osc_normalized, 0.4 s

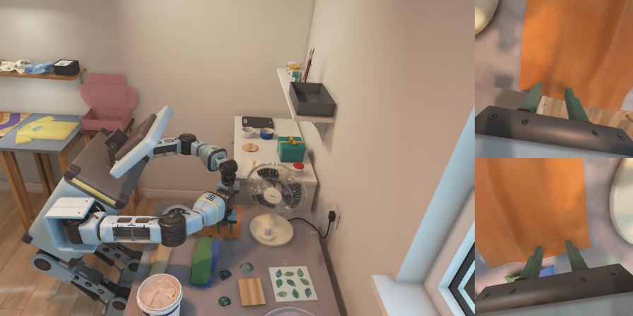R 599 21 27, 4 9 -99, 100 0 4, 44. L 601 222 27, 4 -9 -100, -100 1 -4, 44. Base. Camera 631 -1145 1129, 0 86 -52, 100 3 6

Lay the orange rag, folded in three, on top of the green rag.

[-0.004, -0.001, -0.068, -0.028, 0.048, 0.000, 0.20, -0.008, -0.001, -0.069, 0.018, 0.053, 0.001, 0.19, 0.000, 0.000, 0.000]
